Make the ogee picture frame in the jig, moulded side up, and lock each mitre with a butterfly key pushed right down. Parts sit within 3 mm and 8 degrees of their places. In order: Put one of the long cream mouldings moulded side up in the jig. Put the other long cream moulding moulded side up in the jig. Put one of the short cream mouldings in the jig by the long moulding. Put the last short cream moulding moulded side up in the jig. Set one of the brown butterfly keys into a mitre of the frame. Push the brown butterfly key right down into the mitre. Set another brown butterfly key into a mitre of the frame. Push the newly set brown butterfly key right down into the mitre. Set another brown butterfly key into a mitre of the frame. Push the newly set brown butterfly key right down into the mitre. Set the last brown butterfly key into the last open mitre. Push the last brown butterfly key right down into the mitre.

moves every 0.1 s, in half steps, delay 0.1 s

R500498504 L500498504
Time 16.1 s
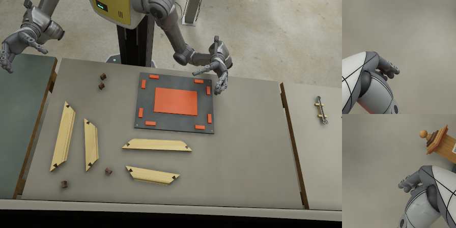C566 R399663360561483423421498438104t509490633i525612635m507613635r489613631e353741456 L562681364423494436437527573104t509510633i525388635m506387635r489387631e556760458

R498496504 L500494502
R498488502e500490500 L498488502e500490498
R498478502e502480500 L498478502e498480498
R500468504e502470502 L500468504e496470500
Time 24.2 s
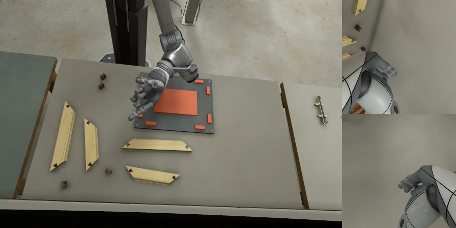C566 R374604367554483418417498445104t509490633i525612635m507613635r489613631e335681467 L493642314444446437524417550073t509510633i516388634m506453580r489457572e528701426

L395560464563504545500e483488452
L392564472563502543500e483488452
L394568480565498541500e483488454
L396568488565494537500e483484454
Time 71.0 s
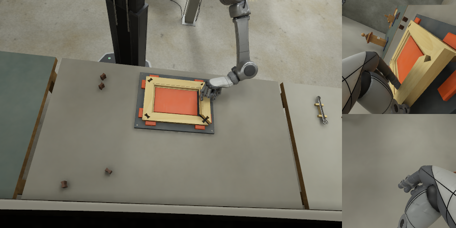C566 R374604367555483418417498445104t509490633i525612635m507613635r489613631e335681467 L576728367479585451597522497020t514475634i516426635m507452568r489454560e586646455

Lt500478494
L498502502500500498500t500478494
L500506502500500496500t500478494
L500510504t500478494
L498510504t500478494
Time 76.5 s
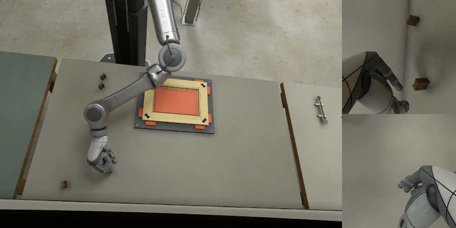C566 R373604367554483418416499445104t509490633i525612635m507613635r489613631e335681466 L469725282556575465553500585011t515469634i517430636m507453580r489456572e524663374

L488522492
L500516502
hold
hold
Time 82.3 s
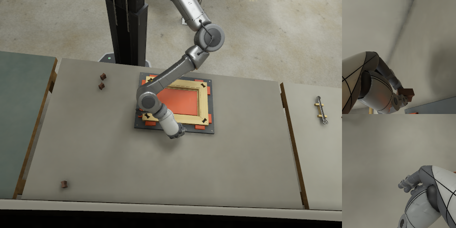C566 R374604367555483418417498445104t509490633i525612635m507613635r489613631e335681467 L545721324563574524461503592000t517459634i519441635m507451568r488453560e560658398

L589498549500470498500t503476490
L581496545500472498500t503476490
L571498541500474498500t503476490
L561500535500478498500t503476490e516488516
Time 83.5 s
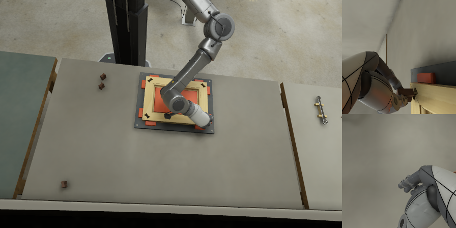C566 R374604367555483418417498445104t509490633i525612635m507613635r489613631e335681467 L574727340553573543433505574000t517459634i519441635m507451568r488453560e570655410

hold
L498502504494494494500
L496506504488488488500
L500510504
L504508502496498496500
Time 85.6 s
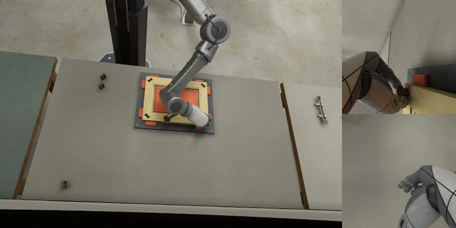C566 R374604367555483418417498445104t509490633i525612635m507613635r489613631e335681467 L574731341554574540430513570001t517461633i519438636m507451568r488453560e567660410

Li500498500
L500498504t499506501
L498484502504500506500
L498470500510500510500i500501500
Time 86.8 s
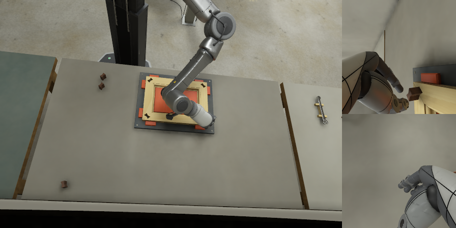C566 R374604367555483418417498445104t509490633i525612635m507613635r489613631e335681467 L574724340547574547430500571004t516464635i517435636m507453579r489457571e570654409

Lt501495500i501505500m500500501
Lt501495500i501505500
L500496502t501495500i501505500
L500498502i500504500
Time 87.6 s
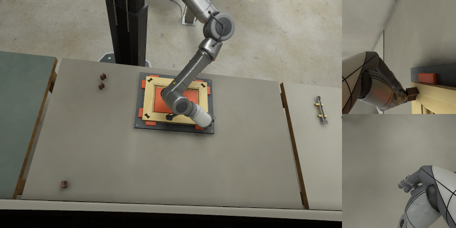C566 R374604367555483418417498445104t509490633i525612635m507613635r489613631e335681467 L574726340548574547430500571000t518455634i519444636m507453578r489457570e569655409

L500526504t502484494i500516493m500500497r500500497
L498528504t502483493m500500497r500500497
L500520504t501490496i499510496m500500497r500500497
Lt501492497i498508497m500500497r500499498
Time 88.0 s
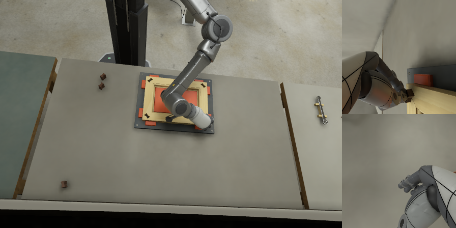C566 R373604367555483418417498445104t509490633i525612635m507613635r489613631e335681467 L574729340548574547429501571000t518454634i522445636m507453574r489457566e568657408

Lt501492497m500500499
Lt501492497i500510496r500499500
L496508506t501493498i500509497m500500501r500500501
L490488504500504502500t501493498m500500502r500500502
L478468496500508502500t500495499i500507498
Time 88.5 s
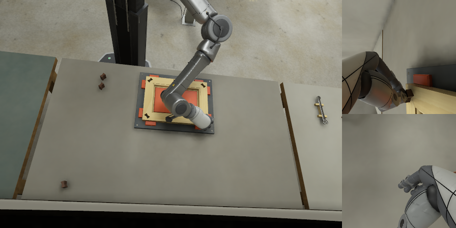C566 R373604367555483418417498445104t509490633i525612635m507613635r489613631e335681467 L574729340548574547430501571000t518454634i519443636m507453573r489456565e568657408

L448464481500518500500t500498499i500502499m500500502
L419472469500530500500t500501500i500497500m500500503r500501503
L403484460500536500500t499505499i499493500m500500504r500501504
L399494456500538500500t499507499i498489500m500500504
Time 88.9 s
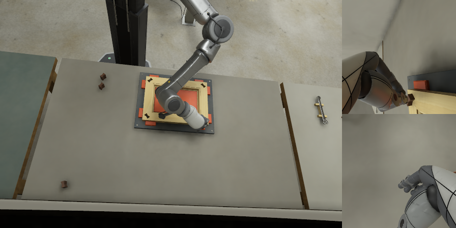C566 R374604367554483418417498445104t509490633i525612635m507613635r489613631e335681467 L564724335553574540440500580000t517458635i518445635m507453576r489456567e567656406

L399500456500538500500t498510499i498488499r500500503e465514461
L403500458500538500500i499490499
L405498458500538500500i499494500m500500501
L403498458500540500500t500502500
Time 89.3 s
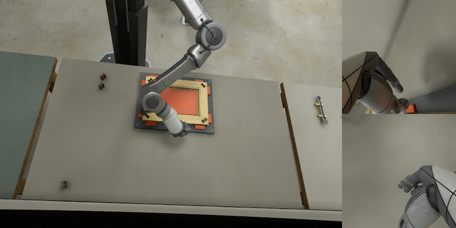C566 R374604367554483418417498445104t509490633i525612635m507613635r489613631e335681467 L544724325563574525464500593008t516467634i517433635m507453580r489457571e561658399

L401496458500540500500
L401496460500538502500
L403498460500538502500e459508467
L405500458498538502500e459506467
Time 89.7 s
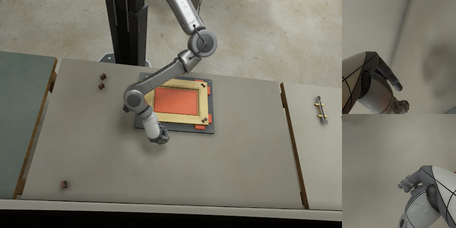C566 R374604367554483418417498445104t509490633i525612635m507613635r489613631e335681467 L523723315568574506491499600011t515468634i516430635m507453580r489457571e552662392

L405498456498538500500e457506467
L405498458500538500500e457506469
L405498458500538502500e456506471
L405498458500540502500e456504471
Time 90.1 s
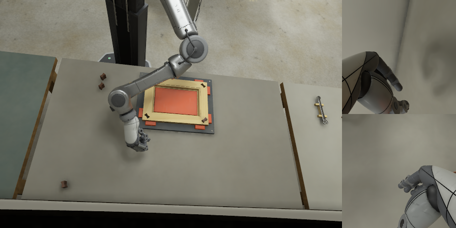C566 R374604367554483418417498445104t509490633i525612635m507613635r489613631e335681467 L503724305567573488519499598011t515468634i516430635m507453580r489457571e544663386

L407498458498540502500e456502471
L407498458498540502500
L407498458500538500500
L407498458500538500500
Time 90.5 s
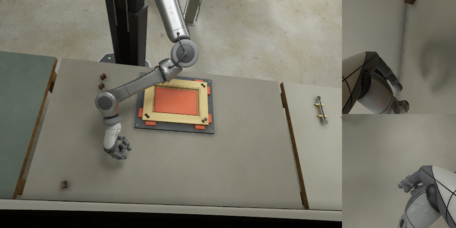C566 R374604367554483418417498445104t509490633i525612635m507613635r489613631e335681467 L482724295561573469545500589011t515468634i516430635m507453580r489457571e535663380

L405498456498540502500
L407498456498540502500
L407498456500538502500e442490471
L409498456500538502500
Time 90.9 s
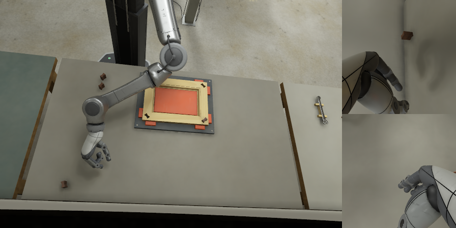C566 R374604367554483418417498445104t509490633i525612635m507613635r489613631e335681467 L462724284551573453568499573011t515468634i516430635m507453580r489457571e524663374

L409496456500540502500
L409498456500540502500
L413498459500536502500
L419500463500534502500
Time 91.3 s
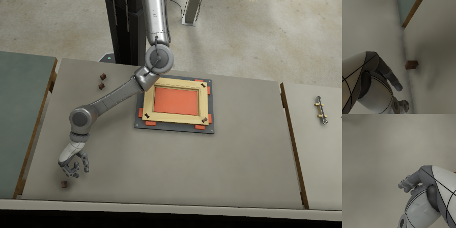C566 R374604367554483418417498445104t509490633i525612635m507613635r489613631e335681467 L441724274536573441586499551011t515468634i516430635m507453580r489457571e511661369

L433506467498530502500
L450514475498522502500
L474522490500512502500
L494522498
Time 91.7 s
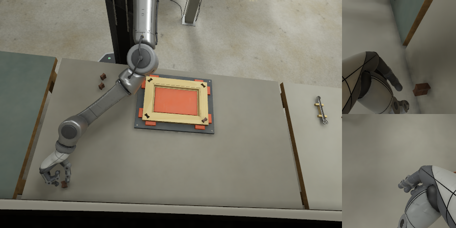C566 R373604367554483418417498445104t509490633i525612635m507613635r489613631e335681467 L426726266523572435595500533011t515468634i516430635m507453580r489457571e497659366

L504514504
L504504504
hold
hold
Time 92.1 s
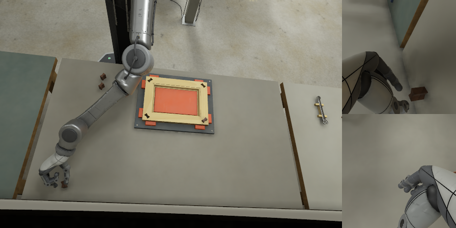C566 R374604367555483418417498445104t509490633i525612635m507613635r489613631e335681467 L425729266521573435595500531011t515468634i516430635m507453580r489457571e494661367

L498514504
L500530504
L500534504
L500526504
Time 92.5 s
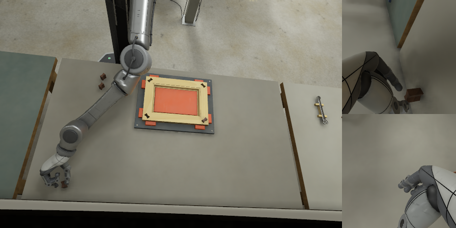C566 R373604367554483418417498445104t509490633i525612635m507613635r489613631e335681467 L425733266521573435595500531011t515468634i516430635m507453580r489457571e491663368

L502514504
hold
hold
Lt500499500i500501500
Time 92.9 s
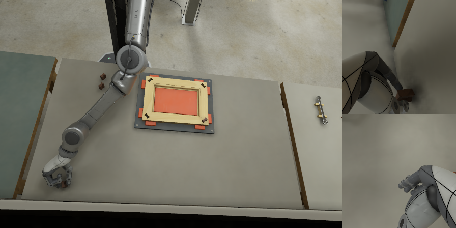C566 R373604367555483418417498445104t509490633i525612635m507613635r489613631e335681467 L425737266521573435595500531011t515468634i516430635m507453580r489457571e488666370

Lt501496500i501505500
hold
Li500505500
Lt500497500i500505500
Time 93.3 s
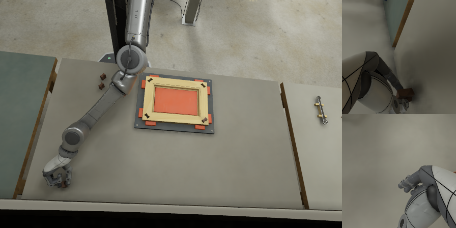C566 R373604367555483418417498445104t509490633i525612635m507613635r489613631e335681467 L425737266521573435595500531005t516465634i517434635m507453580r489457571e488666370

Li500505500
Lt501497500i501505500
Lt501497500i501505500
Li500503500
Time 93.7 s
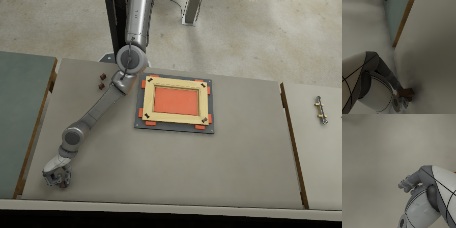C566 R373604367555483418417498445104t509490633i525612635m507613635r489613631e335681467 L425737266521573435595500531001t516463634i517439636m507453580r489457571e488666370

Lt500497499i501505498m500500499
L500498504t501491497i502510496m500500497r500500497
Lt501487495i502514494
L500494504t501487496m500500497r500500497
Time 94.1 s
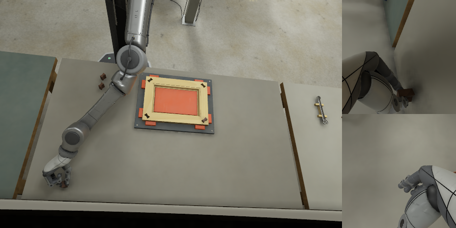C566 R373604367555483418417498445104t509490633i525612635m507613635r489613631e335681467 L425737266521573435595500531000t517462634i518441635m507453578r489457570e488666370

L500476504t501487496i502513495m500500497r500500497
L500456504t501487496m500500497r500500497
L500442504t501487496m500500497r500500497
L502444504t501487496m500500497r500499497
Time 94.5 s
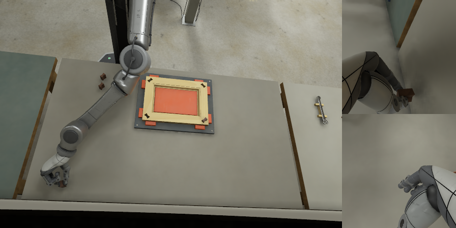C566 R373604367555483418417498445104t509490633i525612635m507613635r489613631e335681467 L425731266521573435595500531000t517461634i518442635m507453575r489457566e492664368

L500462504t501487496m500500497r500499497
L500484504t501487496m500500497r500499497
Lt501487496m500500497r500499497
Lt501487496m500500497
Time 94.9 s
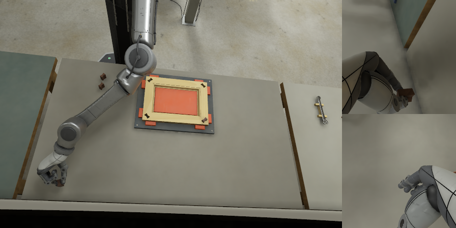C566 R374604367555483418417498445104t509490633i525612635m507613635r489613631e335681467 L425725266521573435595500531000t517461634i518441635m507452571r489456562e496659366

L502496506t501484495i503516494m500499497r500499499e494492496
L514484516t502477491i504522490r500499499
L529472530500496500500t502477491i504523489
L553480555500492500500t502476490i504525488
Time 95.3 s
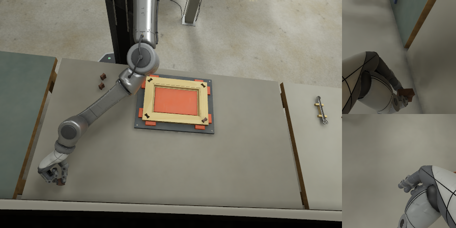C566 R373604367555483418417498445104t509490633i525612635m507613635r489613631e335681467 L427723268521573435595500531000t517460634i519442635m507451568r489454561e499657365

L569490571500488500500t503476490r500499500
L579496579500486500500t503476490
L579498579500486500500t503476490
L579500579500488500500t503476490
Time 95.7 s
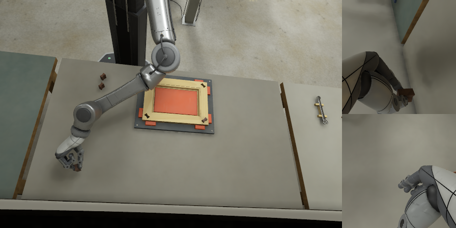C566 R374604367555483418417498445104t509490633i525612635m507613635r489613631e335681467 L441721282526573437592501539000t517460634i518442635m507451568r489453560e518658369

L577500579500488500500t503476490e581500537
L577498579498486500500t503476490e575496537
L579498579498486500500t503476490
L579500579500486500500t503476490
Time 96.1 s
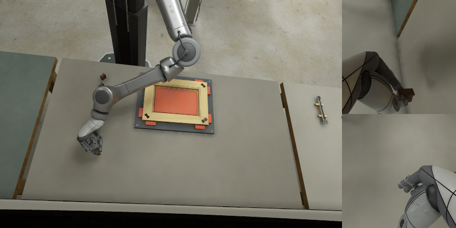C566 R374604367555483418417498445104t509490633i525612635m507613635r489613631e335681467 L458721298531572439588502547000t517460634i518442635m507451568r489453560e537658378

L579500579500486500500t503476490
L579500579500486500500t503476490
L579500579500486500500t503476490e561480545
L577500577500486498500t503476490e557476543
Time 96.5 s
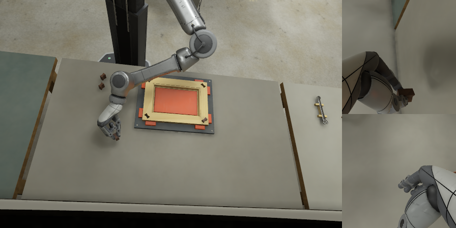C566 R374604367555483418417498445104t509490633i525612635m507613635r489613631e335681467 L475721315536573442583502555000t517460634i518442635m507451568r489453560e552656388

L577500577500486498500t503476490e553476545
L573500573500488500500t503476490e549476545
L569498569500488500500t503476490e545472541
L559500561500490498500t503476490
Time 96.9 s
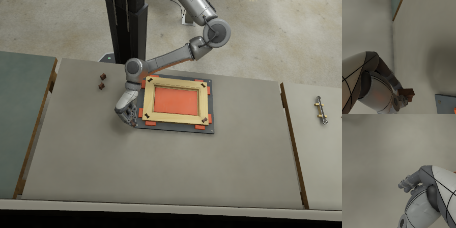C566 R374604367555483418417498445104t509490633i525612635m507613635r489613631e335681467 L490721330541573445578503562000t517460634i518442635m507451568r489453560e565650398

L551502553500490498500t503476490
L545504545498492500500t503476490
L537508539498492500500t503476490
L524516528t503476490
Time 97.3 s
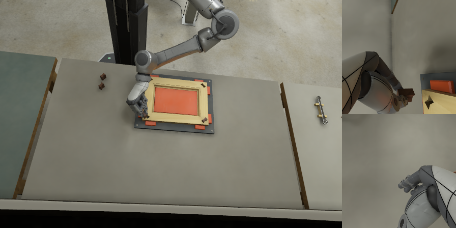C566 R374604367555483418417498445104t509490633i525612635m507613635r489613631e335681467 L501722341545572447574503567000t517460634i518442635m507451568r489453560e572646406

L512522516t503476490
L506520506t503476490
L502514502t503476490
Lt503476490
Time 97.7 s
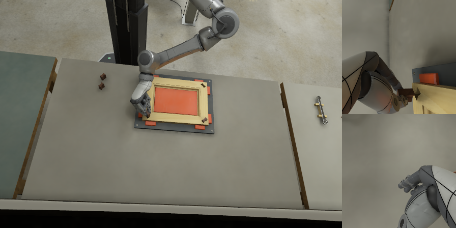C566 R374604367555483418417498445104t509490633i525612635m507613635r489613631e335681467 L504726343546572448573503568000t517460634i518442635m507451568r489453560e573647409

L498500504t503476490
Lt503476490
Lt503476490
Lt503476490
L500502504498498504500t503476490
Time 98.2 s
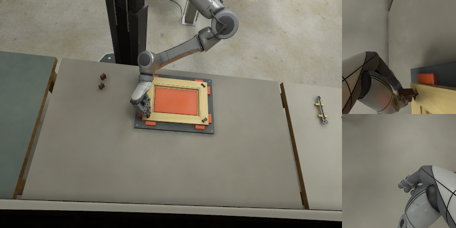C566 R374604367555483418417498445104t509490633i525612635m507613635r489613631e335681467 L504727343546572448573503568000t517460634i518442635m507451568r489453560e573648409

L500506506494498506500t503476490
L500508504t503476490
L500508498t503476491i504524489
L500510498t503476491e494506496
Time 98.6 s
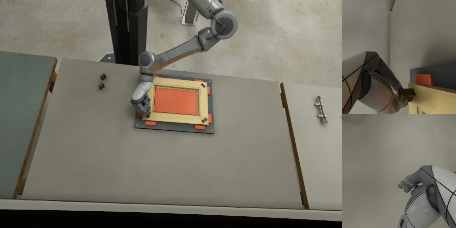C566 R374604367555483418417498445104t509490633i525612635m507613635r489613631e335681467 L504728343544572447572507569000t517460634i518442635m507451568r489453560e573650411

L498510502t503476490e496506496
L500508504
hold
hold
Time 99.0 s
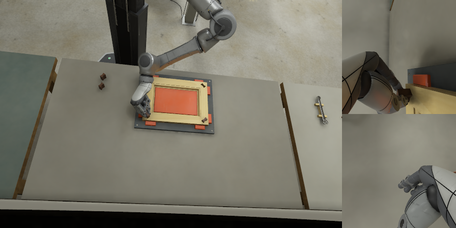C566 R374604367555483418417498445104t509490633i525612635m507613635r489613631e335681467 L504730343544572446572507569000t517460634i518441636m507451568r489453560e572651411

hold
L500506502498502502500
L502510504t503482493i503519492
L502508504500502502500t501494498i501507498
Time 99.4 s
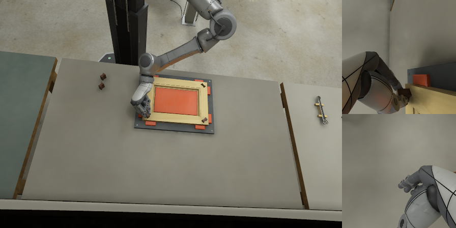C566 R374604367555483418417498445104t509490633i525612635m507613635r489613631e335681467 L504731343543572445573508568000t517460634i518441636m507451568r489453560e572651411

Lt500501500i500499500
hold
Li500499500
Lt500501500
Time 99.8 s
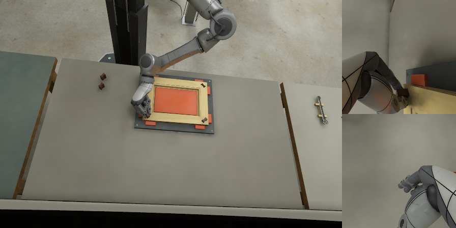C566 R374604367555483418417498445104t509490633i525612635m507613635r489613631e335681467 L504731343543572445573508568000t517462634i518439636m507451568r489453560e573651411

Lt500503500i500498500
Lt499505500i500496499
Li500495499
Lt499505500i500497500
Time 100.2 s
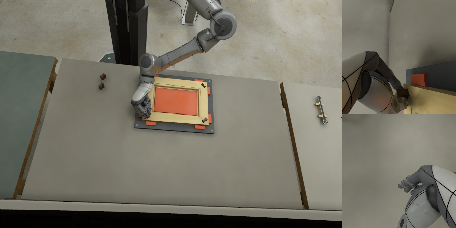C566 R374604367555483418417498445104t509490633i525612635m507613635r489613631e335681467 L504731343543572445573508568003t516463633i518437635m507451568r489453560e573651411

L500498502t499505500
L500484502502500496500
L500468502506500492500i500501500
L498462502508500492500t500499501i499499500m500500502r500502503
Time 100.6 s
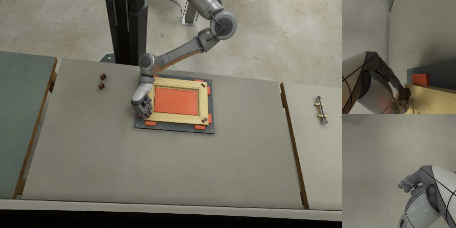C566 R374604367555483418417498445104t509490633i525612635m507613635r489613631e335681467 L504730343544572446573506568009t516468633i518434636m507451568r489453560e573651411

L496464502506500492500t500497501m500500505r500503507
L498478502504500494500m500501505r500503507
L500490502m500501508r500501506
Lm500501506r500500504
